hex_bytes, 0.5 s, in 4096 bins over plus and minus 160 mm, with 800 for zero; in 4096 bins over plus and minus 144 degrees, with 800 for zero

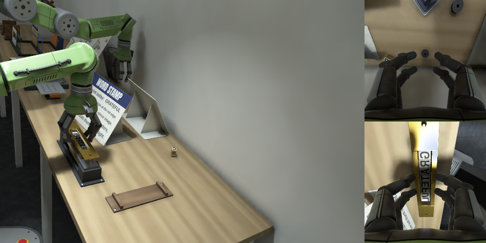R -235 512 848, 0 100 0, -82 0 -57, 38, tips 18 -27 146, 18 28 146, -18 27 146, -18 -27 146. L -212 495 1419, -1 100 -1, -56 0 83, 35, tips 18 26 147, 18 -26 147, -18 -26 147, -18 26 147. Base. Camera 600, 8 43 90, 98 -18 0

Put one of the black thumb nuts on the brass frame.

800800800800800800D0E8008008008008008008008008008008008007FD80398A8038037FDB8C800800800800800800800800800800800800800800800
